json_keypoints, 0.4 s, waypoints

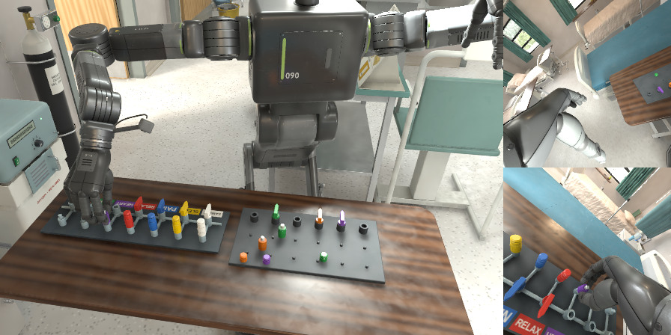R 406 -487 924, 0 0 -100, 97 -24 0, 12, tips 15 33 125, 23 60 125, 6 61 125, -10 41 66, -21 40 59. L 352 267 1226, 0 0 -100, -100 0 0, 96, tips 15 12 123, 21 -106 124, 4 -106 125, -13 -107 122, -28 -104 102. Base. Camera 1052 -239 1476, -82 8 -57, 9 100 0
{"right": {"points": [405.3, -486.8, 1044.2, 390.0, -483.2, 924.2, 421.4, -490.9, 924.3], "thumb": [14.7, 33.1, 125.0], "index": [23.5, 60.2, 125.5], "middle": [6.4, 60.9, 125.2], "ring": [-10.1, 40.6, 66.2], "little": [-21.2, 39.5, 59.2]}, "left": {"points": [352.1, 267.2, 1346.3, 294.0, 267.3, 1226.3, 410.0, 267.4, 1226.3], "thumb": [15.1, 12.0, 123.1], "index": [21.1, -105.7, 124.2], "middle": [4.0, -106.2, 125.3], "ring": [-12.5, -106.9, 121.6], "little": [-28.1, -104.4, 102.2]}, "base": [0.0, 0.0, 0.000]}

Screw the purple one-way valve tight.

{"right": {"points": [405.9, -486.9, 1044.0, 397.5, -481.7, 924.0, 414.5, -492.3, 924.0], "thumb": [15.6, 40.4, 123.1], "index": [23.8, 56.4, 125.0], "middle": [6.5, 57.2, 124.5], "ring": [-10.1, 40.6, 65.3], "little": [-21.6, 39.5, 58.4]}, "left": {"points": [352.1, 267.0, 1346.4, 294.1, 267.0, 1226.4, 410.1, 267.1, 1226.3]}}
